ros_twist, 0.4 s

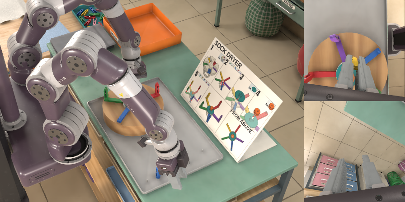R 297 -434 1150, 20 -21 -96, 78 63 3, 33. L 408 58 1027, -7 -30 -95, -97 24 0, 11. Base. Camera -159 -1072 2247, 35 62 -71, 87 -49 1

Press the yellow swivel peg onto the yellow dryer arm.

right_twist: {linear: {x: 0.000, y: 0.001, z: 0.000}, angular: {x: 0.00, y: 0.00, z: 0.00}}
right_gripper: {position: 0.033}
left_twist: {linear: {x: 0.089, y: 0.245, z: 0.032}, angular: {x: -0.01, y: 0.01, z: -0.17}}
left_gripper: {position: 0.000}
cmd_vel: {linear: {x: 0.000, y: 0.000}, angular: {z: 0.000}}
